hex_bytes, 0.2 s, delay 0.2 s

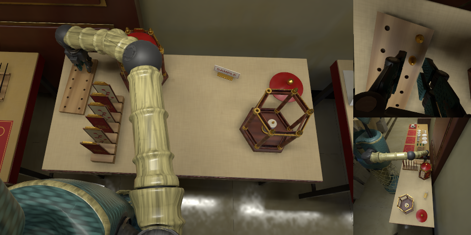R -454 1169 694, 0 100 1, 99 0 -13, 32. Base. Camera 1252, -1 94 34, 100 1 0

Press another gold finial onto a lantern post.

7FA80E8CC800800800B6D800800800
